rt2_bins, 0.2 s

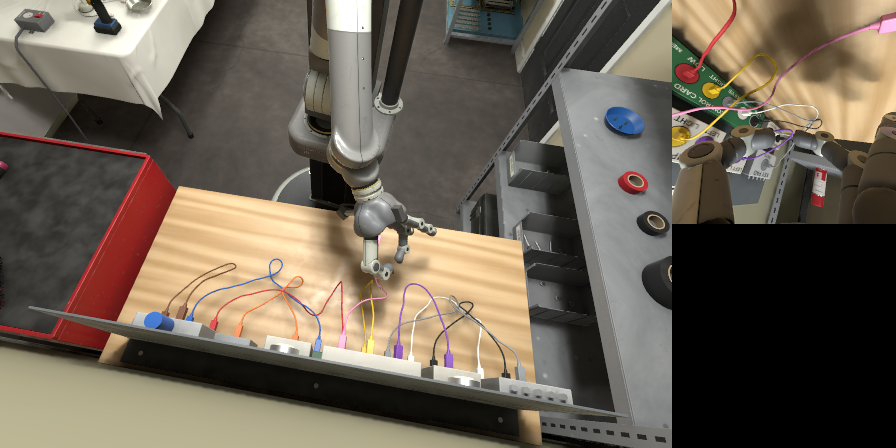R 473 287 978, 43 53 -72, -89 38 -25, 21, tips 0 -23 158, 30 124 158, 0 21 160, -30 125 156. Base. Camera 760 216 1666, -45 -11 -89, -30 95 3

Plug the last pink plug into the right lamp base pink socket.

0 116 123 118 114 135 173 220 128 128 128 128 128 128 128 128 128 128 128 128 128 128 128
